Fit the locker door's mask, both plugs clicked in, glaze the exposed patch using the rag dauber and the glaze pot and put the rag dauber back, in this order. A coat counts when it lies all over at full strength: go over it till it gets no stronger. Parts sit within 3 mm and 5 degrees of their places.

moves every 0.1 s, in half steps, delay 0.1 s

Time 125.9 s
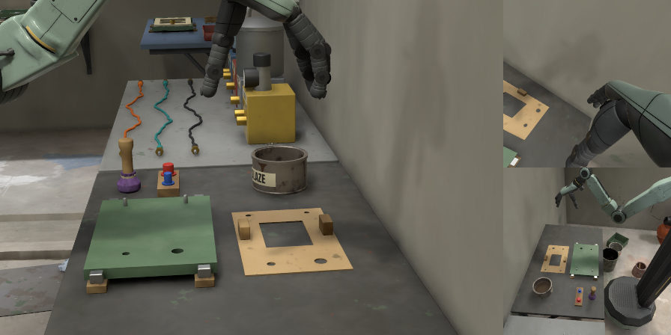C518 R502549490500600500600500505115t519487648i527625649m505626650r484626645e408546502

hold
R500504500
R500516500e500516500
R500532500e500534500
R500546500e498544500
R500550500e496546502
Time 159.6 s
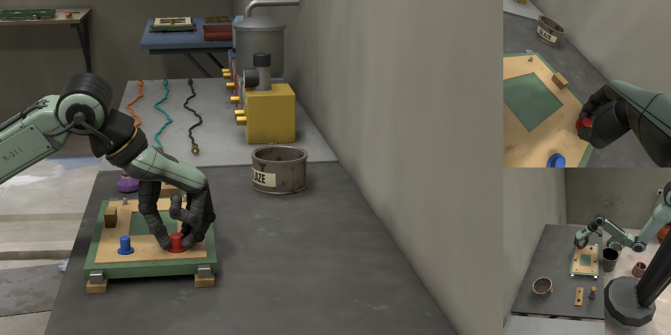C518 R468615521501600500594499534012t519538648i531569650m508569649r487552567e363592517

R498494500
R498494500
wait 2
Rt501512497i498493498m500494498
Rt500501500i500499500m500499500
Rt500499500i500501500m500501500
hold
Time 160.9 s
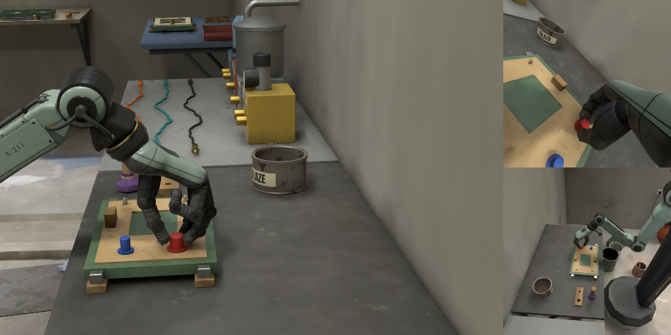C518 R468612522500600500594500534019t519535648i532573650m508573650r487552568e365592517

R470464581t500490501i499512500m500513500r500497508
R463476599500498500500m500507500r500499506
R463482603t501498500m500503500r500500504
R463486601r500500503
R463486599502498502500
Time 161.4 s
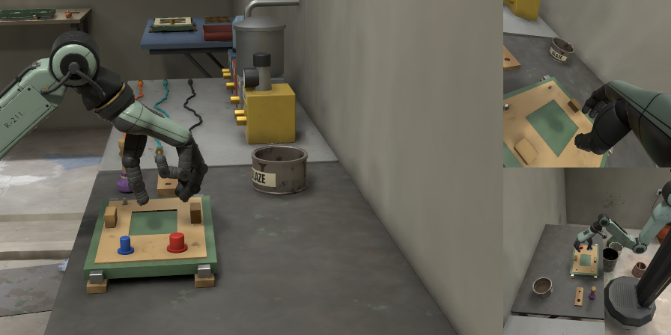C518 R460602542501600499594500535047t519523649i531588650m508589649r487549578e362592521

R463486601
R465486603
R463486603500498500500
R463484601
R463484601502496500500
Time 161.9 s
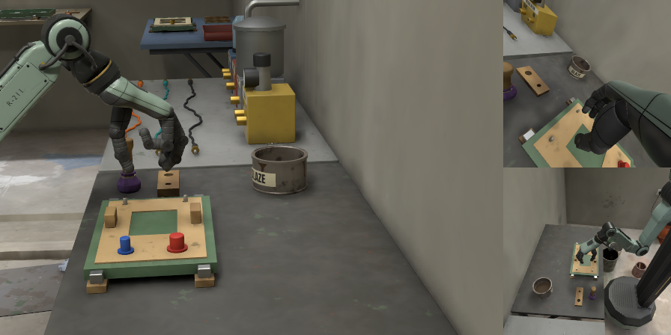C518 R449598573500600499593500536046t520523649i531588650m508589650r487548580e361592528

R465486601
R463486601
R463486601
R465488597502498502500
R467490591
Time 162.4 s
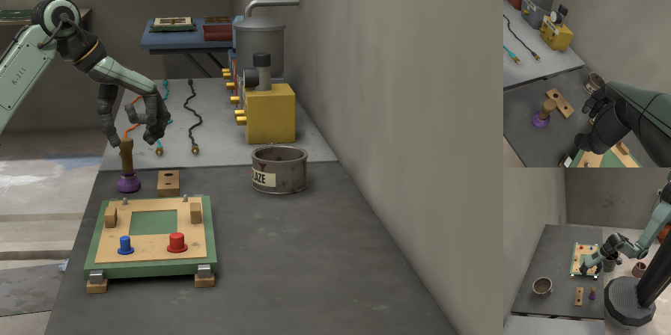C518 R440594599501600499593500537046t520523649i531588650m508589650r487548580e364590537

R474494573
R480500551500498500500
R489504528
R496506512
hold
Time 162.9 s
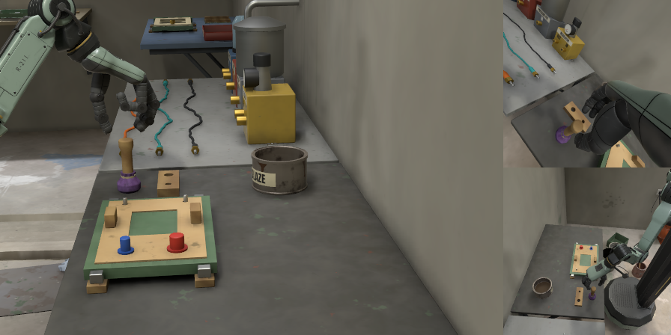C518 R433593616500600499592500538046t520523649i531588650m508589650r487548580e366588546

hold
hold
R500524500
R500548500
R500562498
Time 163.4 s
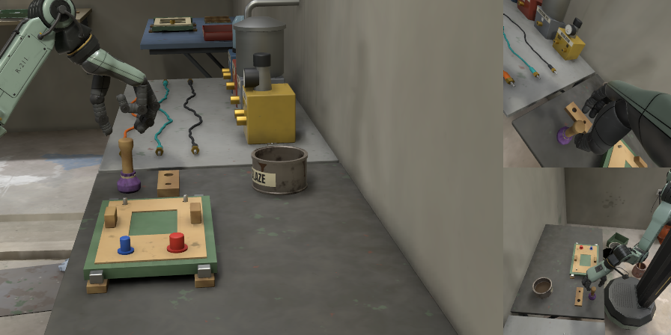C518 R433598617500600499592500539046t520523649i531588650m508589650r487548580e364589544

R500564498
R500556500
R500542500
R500526500
R500512500
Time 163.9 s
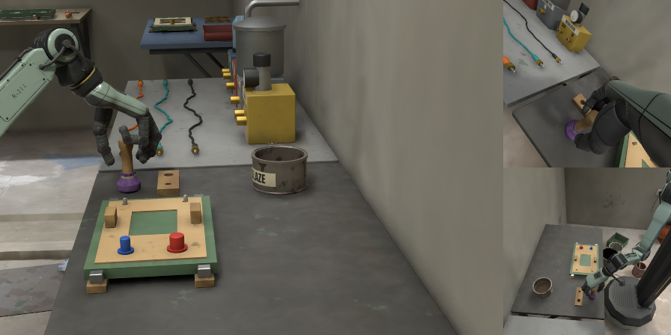C518 R433611617500600499592501539046t520523649i531588650m508589650r487548580e360591539

R500504500
hold
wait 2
Rt500503500i500497500m500497500
Rt500505500i500495500m500496500
Rm500496500
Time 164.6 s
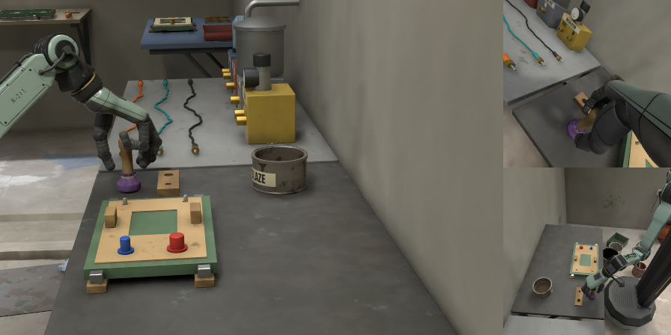C518 R433613617500600500592500539045t520524649i531588650m508588650r487548580e360591538

Rt500504500i500495500m500496500
Rt500503500i500495500m500496500
Rt500503500i500495500m500496500
Rt499504500i500495500m500496500
Rt499504500i500495500m500496500
